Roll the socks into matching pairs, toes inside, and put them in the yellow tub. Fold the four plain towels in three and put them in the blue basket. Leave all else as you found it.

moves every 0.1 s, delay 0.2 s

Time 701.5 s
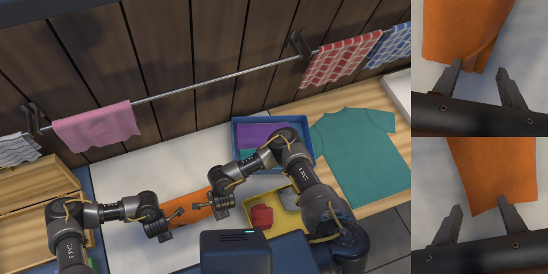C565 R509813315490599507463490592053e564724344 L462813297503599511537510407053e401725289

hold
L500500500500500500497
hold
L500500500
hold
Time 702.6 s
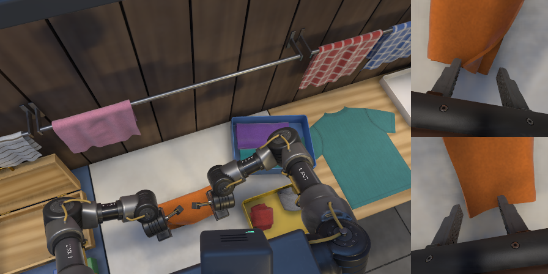C565 R509813315490599507463489592053e564724343 L460813299502599513537511408054e400724289

R500502501 L499509502
R500503500501500500500 L500512498
R500503500 L501511497501500500500
R500503500 L503507494
R500503501501500499500 L505503490
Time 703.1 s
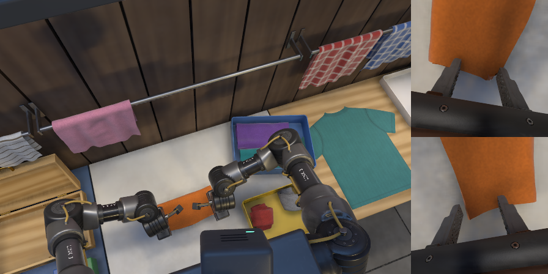C565 R509815315489599509463488592053e565725343 L460818300501599515537513408054e400726287

R500503500 L507501486
R500503500501500500500 L507500484
L506500486
R500502501501500500500 L504500490
R500502500 L501498498
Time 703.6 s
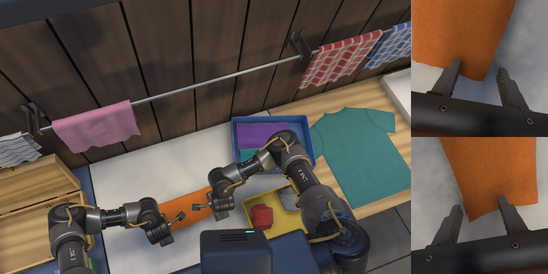C565 R509816315490599510463487592053e564725342 L463819294502599515537514408054e401729286

R500503500 L499496505500500501500
L497495510
R500501500 L497495509499500501500
L498496506
L499498503500499501500
